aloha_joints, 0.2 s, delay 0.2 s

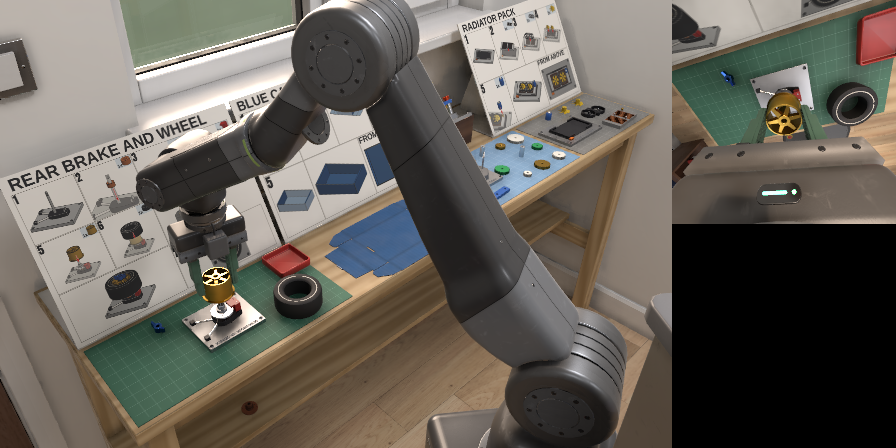R joints -58 43 76 0 60 33, 401 434 93, 0 0 -100, 43 -90 0, 47. Torso joints 355. Camera -390 294 741, 82 -6 -57, -9 -100 -3
[-1.021, 0.759, 1.332, 0.003, 1.052, 0.570, 0.43, 0.355]

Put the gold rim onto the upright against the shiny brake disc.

[-1.021, 0.798, 1.352, 0.003, 0.993, 0.570, 0.34, 0.355]
